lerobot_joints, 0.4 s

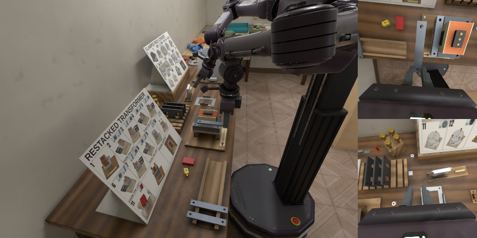R joints 81 65 -104 126 -63 -45 -21, 442 -257 144, 48 -13 -87, -27 -96 0, 22. L joints 99 43 -113 126 -73 -4 -25, 354 148 166, 0 1 -100, -28 -96 0, 19. Torso joints 787. Base. Camera 514 775 629, 3 -82 -57, -100 0 -6
{"right_j1.pos": 80.8, "right_j2.pos": 65.0, "right_j3.pos": -104.4, "right_j4.pos": 126.1, "right_j5.pos": -62.5, "right_j6.pos": -45.2, "right_j7.pos": -21.0, "right_grip.pos": 20, "left_j1.pos": 99.1, "left_j2.pos": 42.7, "left_j3.pos": -112.6, "left_j4.pos": 126.0, "left_j5.pos": -73.1, "left_j6.pos": -4.2, "left_j7.pos": -24.9, "left_grip.pos": 18, "t1.pos": 787.0, "forward.pos": 0.0, "left.pos": 0.0, "turn_left.pos": 0.0}

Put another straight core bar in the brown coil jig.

{"right_j1.pos": 80.8, "right_j2.pos": 65.0, "right_j3.pos": -104.4, "right_j4.pos": 126.2, "right_j5.pos": -62.5, "right_j6.pos": -45.2, "right_j7.pos": -21.0, "right_grip.pos": 20, "left_j1.pos": 104.0, "left_j2.pos": 22.3, "left_j3.pos": -110.2, "left_j4.pos": 122.8, "left_j5.pos": -70.9, "left_j6.pos": 3.0, "left_j7.pos": -7.2, "left_grip.pos": 0, "t1.pos": 786.8, "forward.pos": 0.1, "left.pos": 0.1, "turn_left.pos": 0.0}
